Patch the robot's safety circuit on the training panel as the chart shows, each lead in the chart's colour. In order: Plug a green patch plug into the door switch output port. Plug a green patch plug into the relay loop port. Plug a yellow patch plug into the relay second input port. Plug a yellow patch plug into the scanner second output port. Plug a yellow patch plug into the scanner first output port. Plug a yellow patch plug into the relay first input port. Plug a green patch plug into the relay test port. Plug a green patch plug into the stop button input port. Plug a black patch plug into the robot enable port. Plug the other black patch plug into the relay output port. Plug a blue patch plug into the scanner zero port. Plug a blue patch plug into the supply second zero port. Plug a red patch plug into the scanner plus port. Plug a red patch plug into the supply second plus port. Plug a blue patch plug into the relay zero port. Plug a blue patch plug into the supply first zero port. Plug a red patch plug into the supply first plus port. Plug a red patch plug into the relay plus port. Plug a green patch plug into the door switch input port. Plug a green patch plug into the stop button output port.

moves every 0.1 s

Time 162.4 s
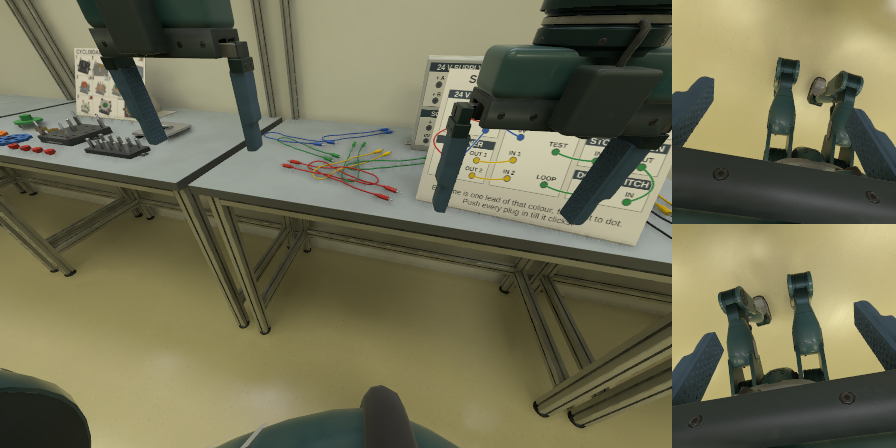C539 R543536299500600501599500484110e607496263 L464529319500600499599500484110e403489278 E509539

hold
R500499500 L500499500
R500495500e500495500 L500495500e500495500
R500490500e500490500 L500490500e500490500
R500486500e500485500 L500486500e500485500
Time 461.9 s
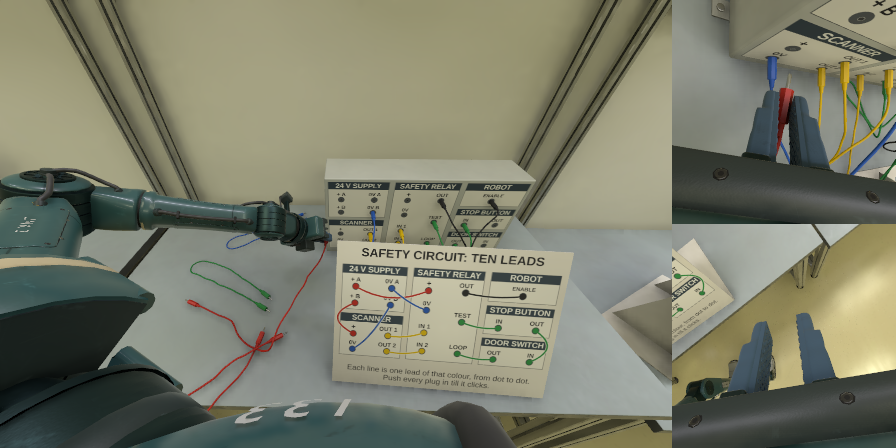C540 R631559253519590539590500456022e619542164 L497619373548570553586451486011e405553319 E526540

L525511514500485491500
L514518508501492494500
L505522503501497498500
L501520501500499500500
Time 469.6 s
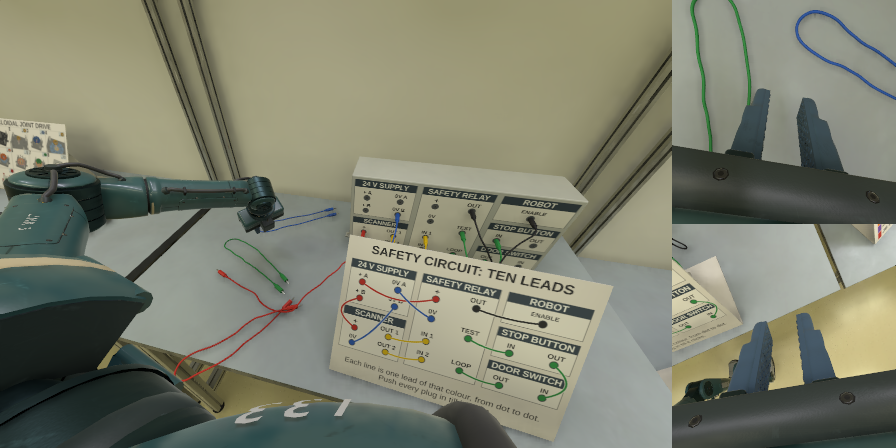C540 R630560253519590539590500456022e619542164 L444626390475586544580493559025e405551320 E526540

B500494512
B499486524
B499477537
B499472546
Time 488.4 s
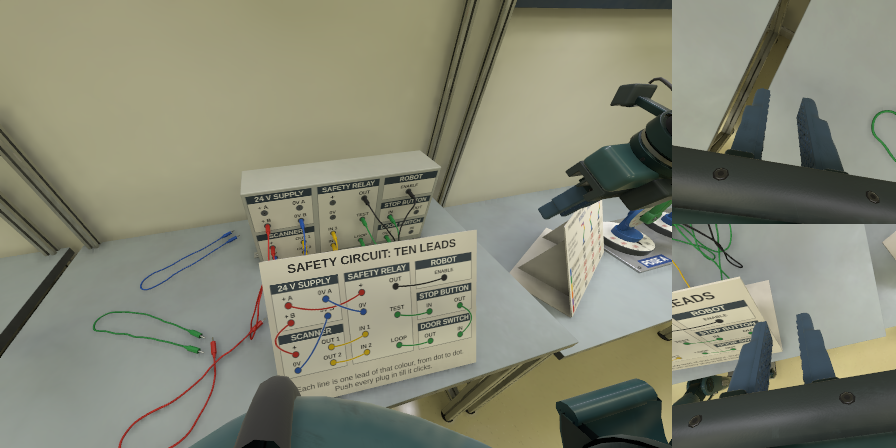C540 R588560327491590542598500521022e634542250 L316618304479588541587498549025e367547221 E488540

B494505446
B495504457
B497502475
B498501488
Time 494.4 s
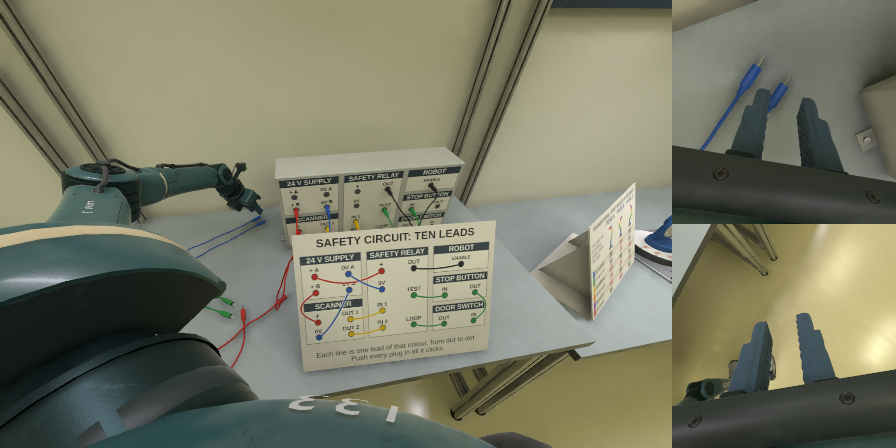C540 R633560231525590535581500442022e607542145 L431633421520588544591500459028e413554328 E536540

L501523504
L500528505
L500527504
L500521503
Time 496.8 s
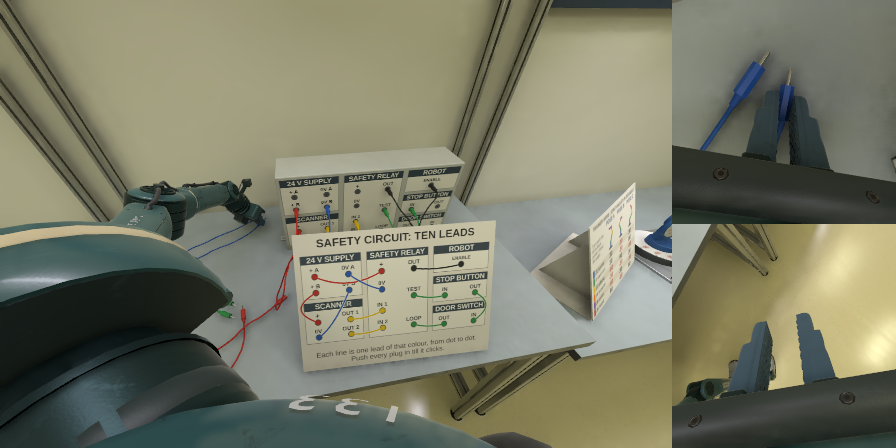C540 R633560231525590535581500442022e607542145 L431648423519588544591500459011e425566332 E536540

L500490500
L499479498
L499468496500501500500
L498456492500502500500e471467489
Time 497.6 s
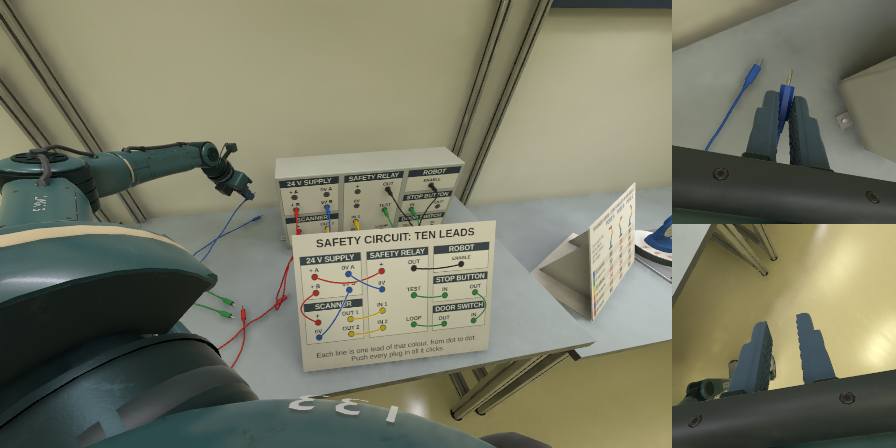C540 R633560231525590535581500442022e607542145 L430611416522587544589500455011e404547321 E536540

L497436482500504500500
L497436483500503500500
L497435483500503499500
L497435483500503499500
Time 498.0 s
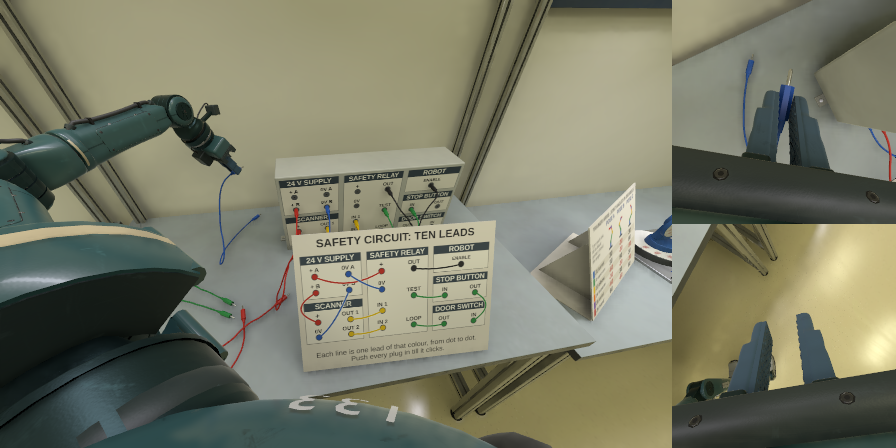C540 R633560231525590535581500442022e607542145 L429584408524586544587500451011e396542313 E536540

L497435483501503500500
L498435483501503500500
L500435483500504499500
L508437484500503499500
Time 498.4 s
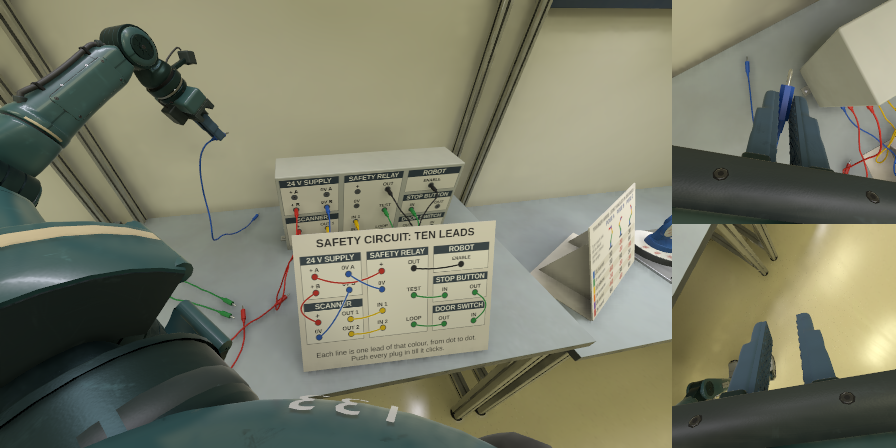C540 R633560231525590535581500442022e607542145 L428556401527586544585500448011e395540311 E536540

L517441485
L528450487500499500500
L536460489500496500500
L540471491501491499500e518493518
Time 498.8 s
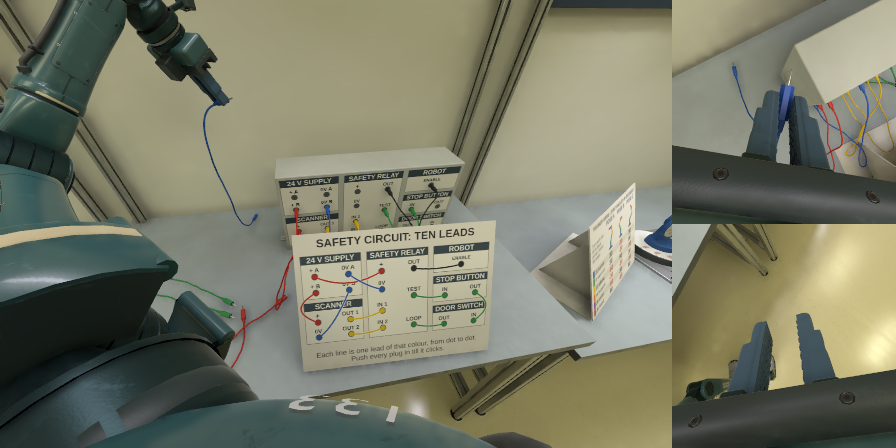C540 R633560231525590535581500442022e607542145 L441536396525585546587500451011e401539318 E536540

L542481492501488499500e516491515
L544494492500488500500
L546506493500488500500
L548522494499488500500
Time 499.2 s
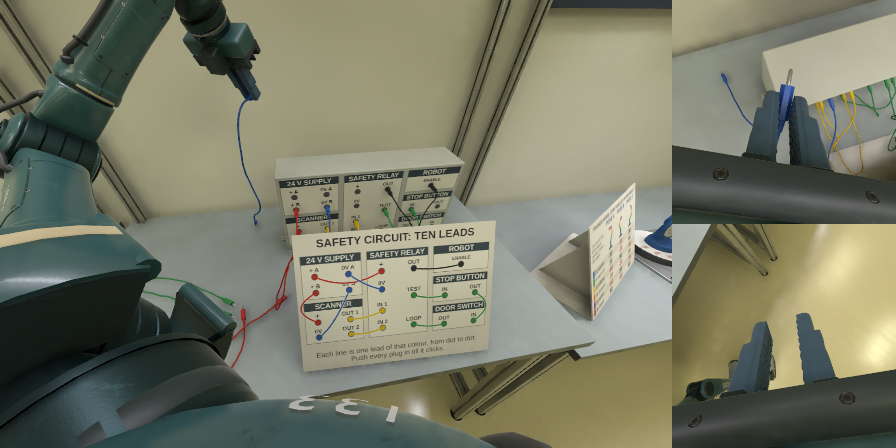C540 R633560231525590535581500442022e607542145 L460536393516585550595501469011e408536325 E536540

L550534495499489499500
L549544496499490499500
L546548496499490500500
L544549496499489500500
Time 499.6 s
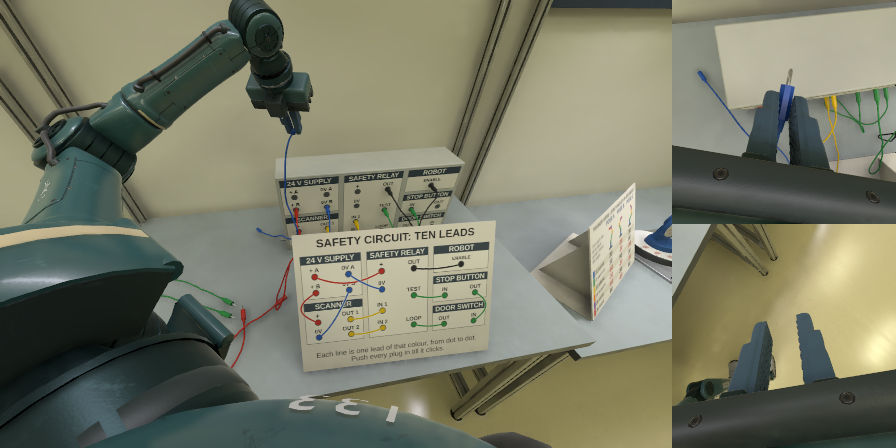C540 R633560231525590535581500442022e607542145 L480555391508586551599501484011e415539330 E536540

L544549496499489499500e525508515
L544549496499490499500e529509517
L544548496499490500500e533513516
L543549496499490500500e539514516
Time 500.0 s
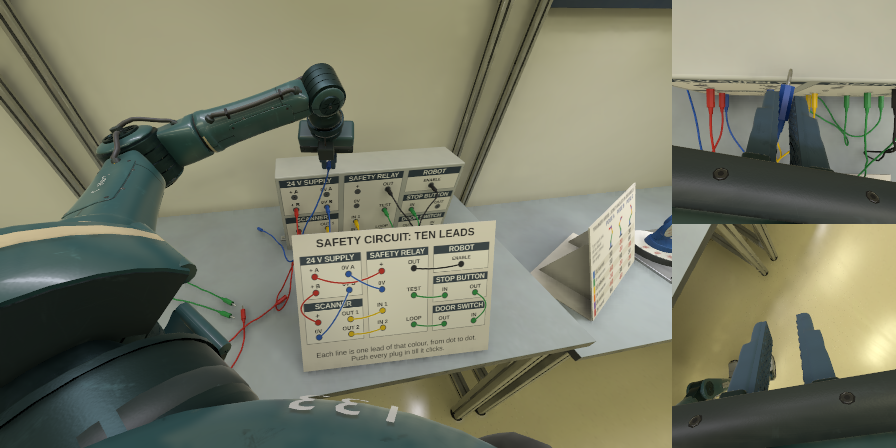C540 R633560231525590535581500442022e607542145 L499576389500587550600500500011e427543337 E536540

L543549497499489500500
L540547497500490499500
L536546497500492499500
L527542498500494499500
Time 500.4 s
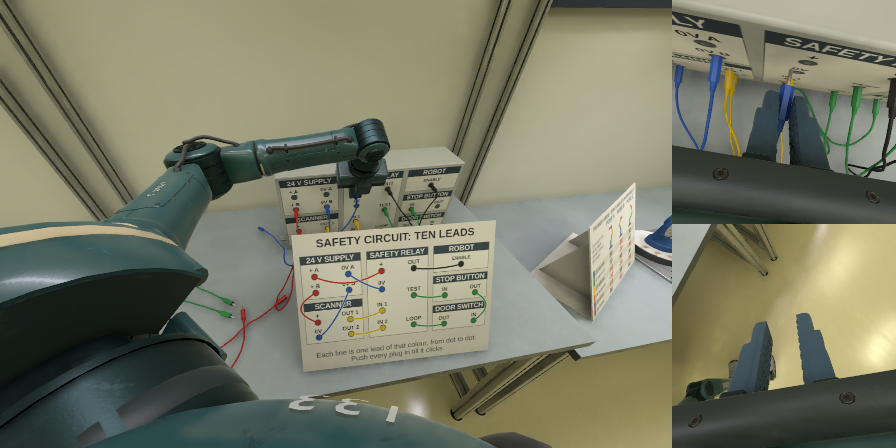C540 R633560231525590535581500442022e607542145 L515597387493587549599500514011e445551342 E536540

L517538500500496500500
L509531501500498500500
L503525502e504507499
L500517501
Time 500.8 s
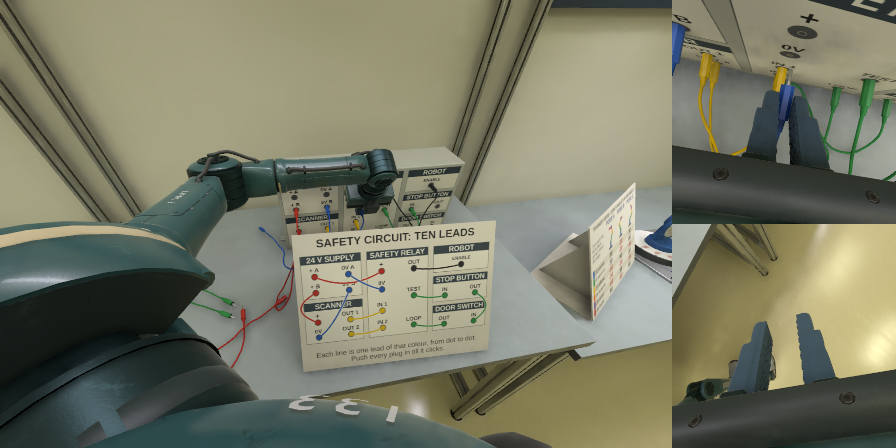C540 R633560231525590535581500442022e607542145 L519610388492587549599500516011e451557342 E536540

L499510501
hold
hold
L500500500
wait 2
L499500502
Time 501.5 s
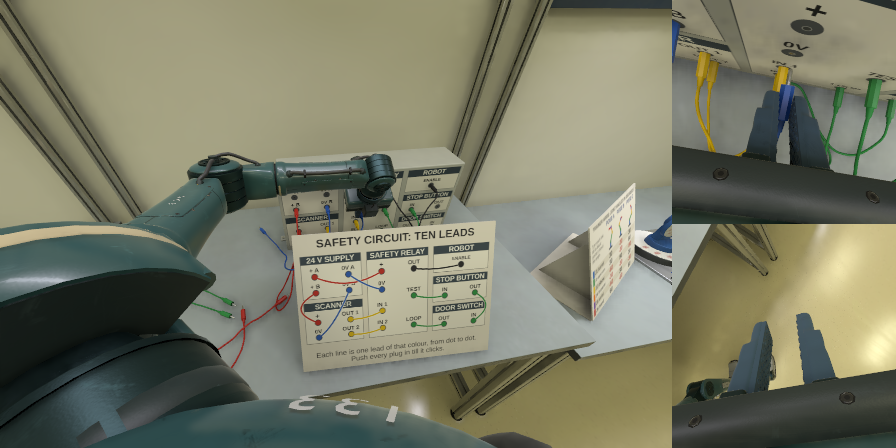C540 R633560231525590535581500442022e607542145 L518611388492587549599500516011e451558342 E536540

L498501504
L498501506
L499501506
L499500505
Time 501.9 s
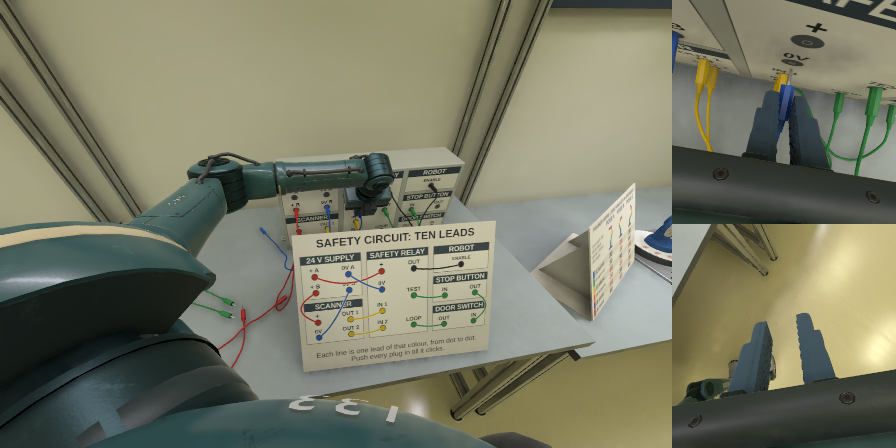C540 R633560231525590535581500442022e607542145 L518612390492587549599500516011e451558342 E536540

L499499505
L499499506
L499500506
L499500506
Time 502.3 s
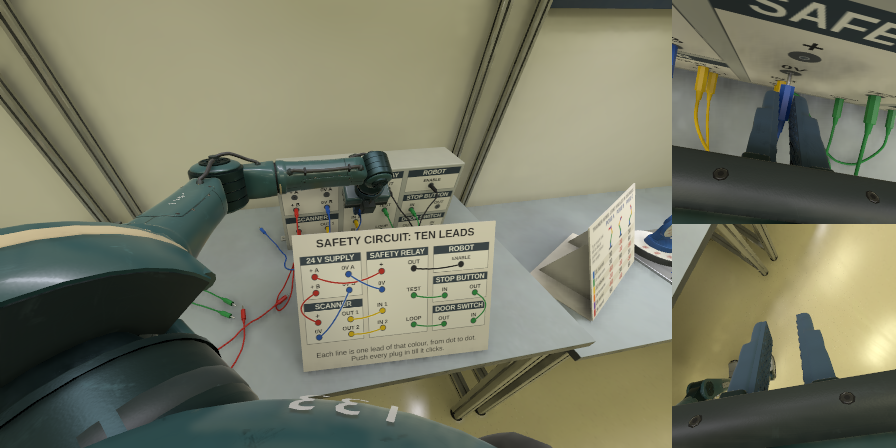C540 R633560231525590535581500442022e607542145 L517612392492587548599500516011e451558342 E536540

L499500508
L499500509
L499499509
L498499510
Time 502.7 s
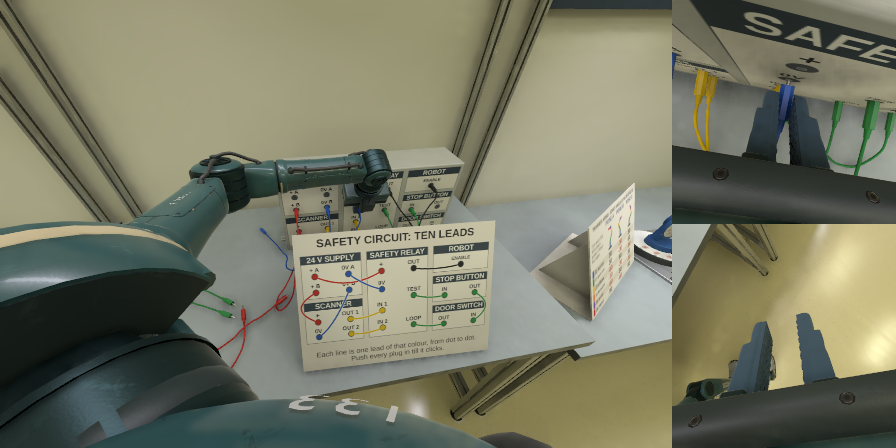C540 R633560231525590535581500442022e607542145 L517612394492588547599500516011e452558342 E536540

L498499512
L498499513
L498499511
hold
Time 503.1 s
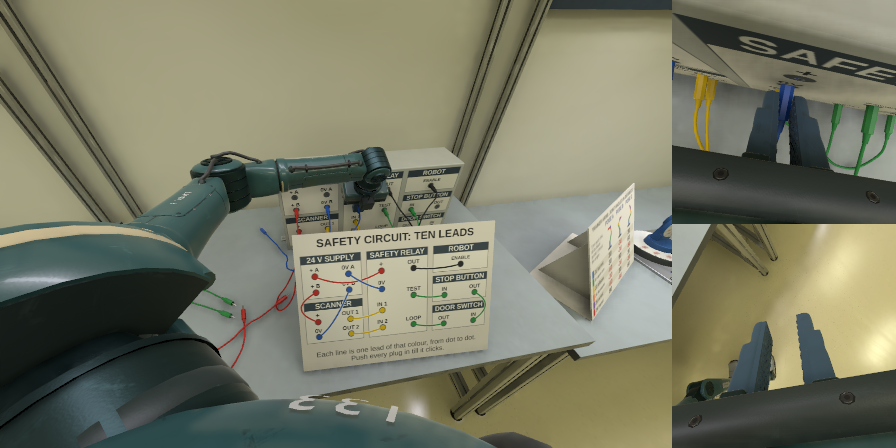C540 R633560231525590535581500442022e607542145 L517611395492588546599501516011e452558343 E536540

hold
L499500506
L500500502503500500511
L500500501
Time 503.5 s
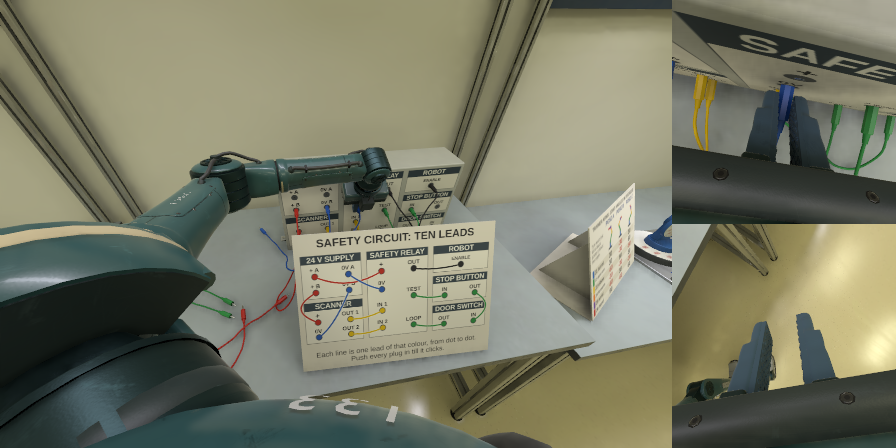C540 R633560231525590535581500442022e607542145 L517611395492588548599500516015e452558342 E536540

L500500499501500500500
hold
hold
hold
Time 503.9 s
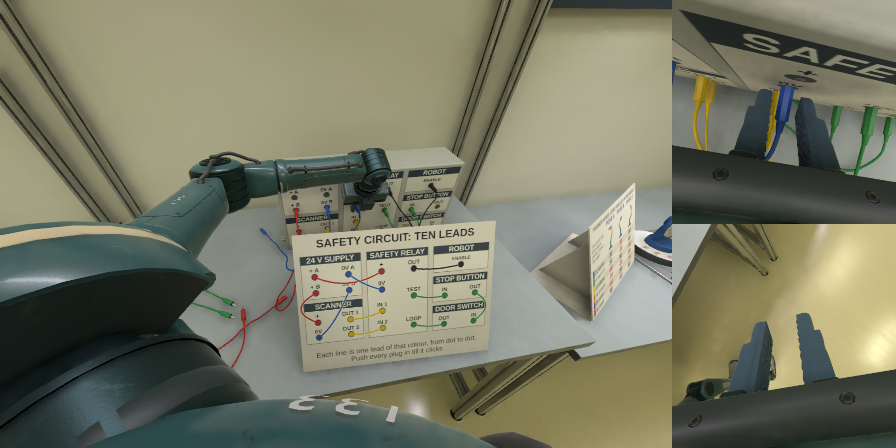C540 R633560231525590535581500442022e607542145 L517611395492587548599500517022e451558342 E536540

L501496498
L501491496
L500481492
L496473488501501500503
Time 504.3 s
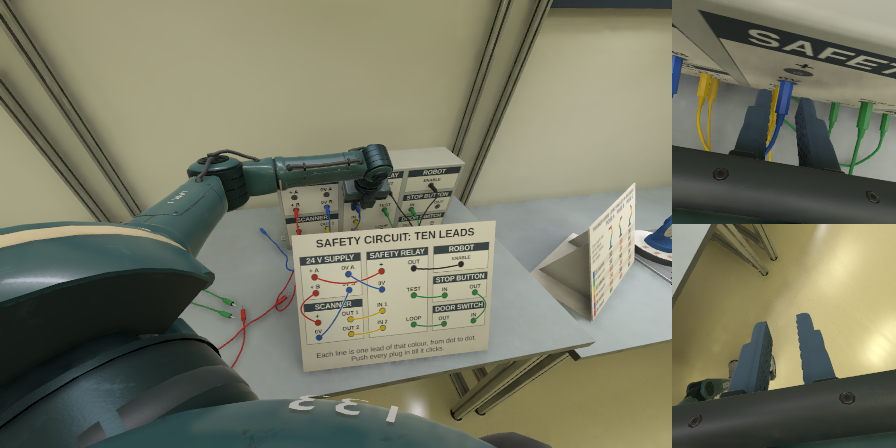C540 R633560231525590535581500442022e607542145 L517607393492587548599500516022e451556342 E536540

L488466485502502500500e481485500
L478463483503503500500e472482498
L465462482505504501500
L456463481506505501500
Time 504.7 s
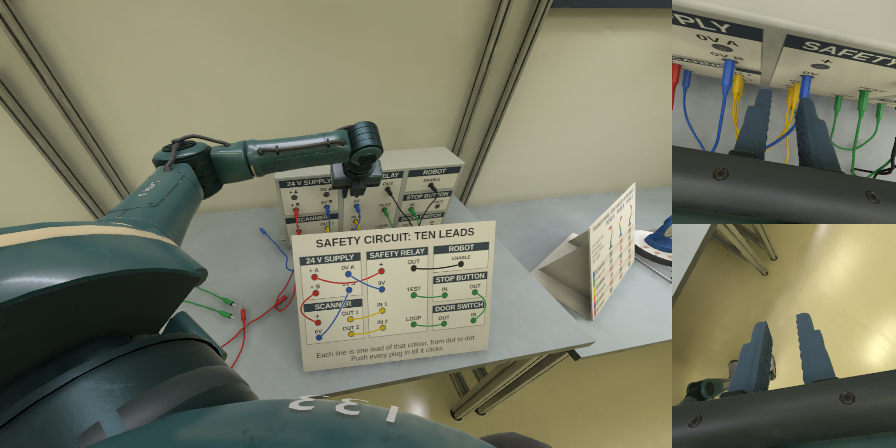C540 R633560231525590535581500442022e607542145 L508591386494584553599500512025e438550341 E536540

L451466482506505501500
L449471483505505501500
L448485487502504500500
L447501491498503500500
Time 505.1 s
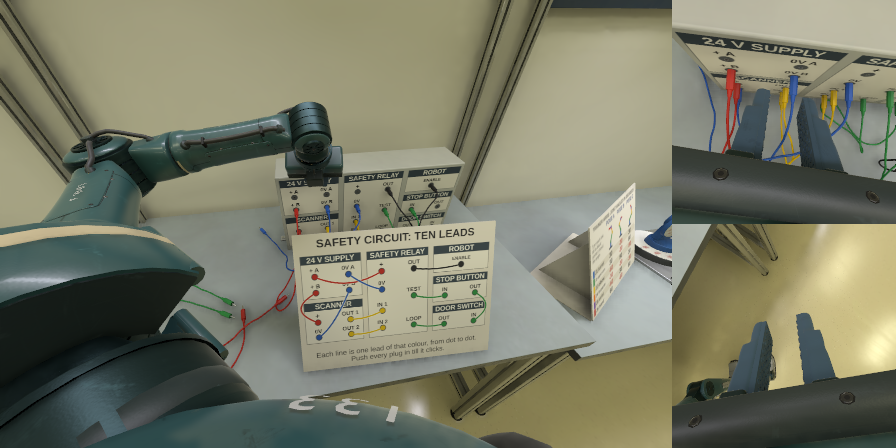C540 R633560231525590535581500442022e607542145 L487580379498580560600499504025e415545331 E536540

L445518495493502500500
L445530498489501500500
L445536499488500500500
L445537500488500500500
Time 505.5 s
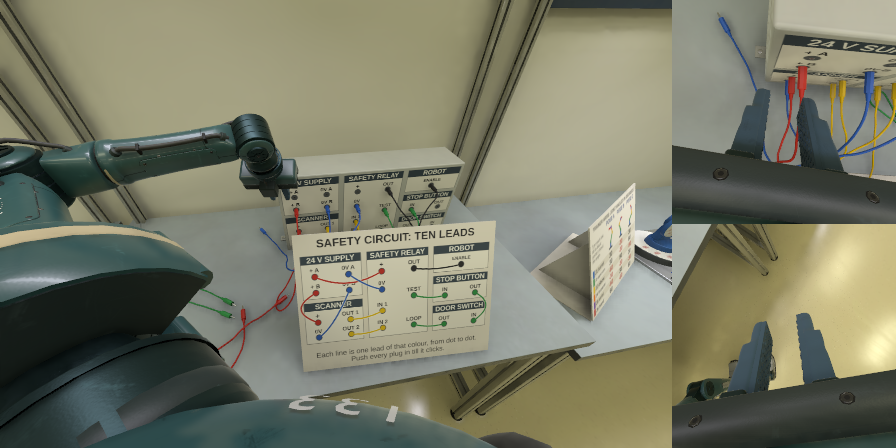C540 R633560231525590535581500442022e607542145 L464590377499587549600500502025e398542315 E536540

L445537500488500500500
L447536501489500500500
L455535509492497500500
L466534520495494500500
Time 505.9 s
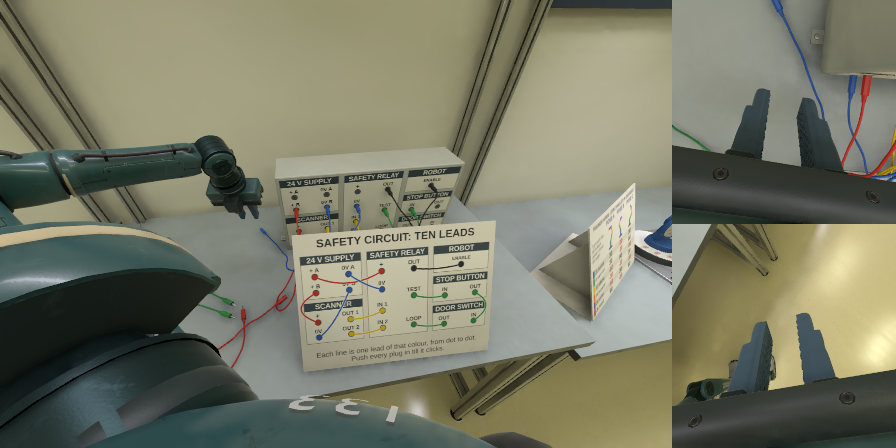C540 R633560231525590535581500442022e607542145 L441606379499594535600500504025e392539306 E536540

L482532534501491500500
L494530546506488501500
L503530551508486502500
L507530549509486502500
